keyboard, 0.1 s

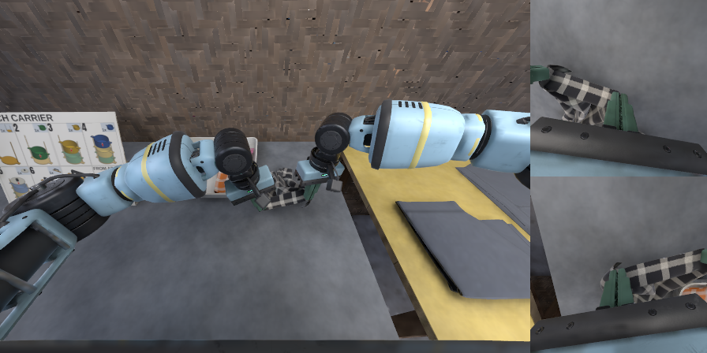R 130 413 327, -9 100 -2, -96 -9 -27, 2. L -12 414 289, 25 97 7, -93 26 -26, 2. Base. Head 0 46. Camera 1305, 0 72 70, 100 0 0

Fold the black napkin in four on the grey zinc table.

R> r12 s2 j1 x1 L> a1 r11 w1 e1 j1 x2
